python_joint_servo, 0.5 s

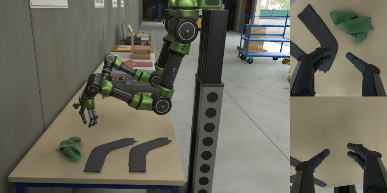R joints 4 9 107 44 -101 116, 526 -167 987, 2 6 -100, -26 -96 -7, 44, tips 0 -31 145, 12 30 147, -12 30 147. L joints 13 9 107 31 -90 134, 547 271 984, -1 0 -100, 76 -64 0, 36, tips 0 27 145, 12 -26 147, -12 -26 146. Torso joints 713. Base. Camera 246 1508 1556, 1 -95 -32, -100 -1 2
right.servo_j([0.074, 0.162, 1.861, 0.769, -1.770, 2.016])
right.gripper.move(0.044)
right.move_thumb(0.000, -0.031, 0.145)
right.move_index(0.012, 0.030, 0.147)
right.move_middle(-0.012, 0.030, 0.147)
left.servo_j([0.224, 0.164, 1.866, 0.538, -1.567, 2.346])
left.gripper.move(0.036)
left.move_thumb(0.000, 0.027, 0.145)
left.move_index(0.012, -0.026, 0.147)
left.move_middle(-0.012, -0.026, 0.146)
torso.move(0.713)
base.move(0.000, 0.000, 0.000)

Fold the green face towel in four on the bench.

right.servo_j([0.078, 0.162, 1.860, 0.772, -1.771, 2.014])
right.move_index(0.012, 0.029, 0.147)
right.move_middle(-0.012, 0.029, 0.147)
left.servo_j([0.221, 0.164, 1.868, 0.535, -1.566, 2.348])
left.move_thumb(0.000, 0.028, 0.146)
left.move_index(0.012, -0.027, 0.146)
base.move(0.000, 0.063, 0.000)
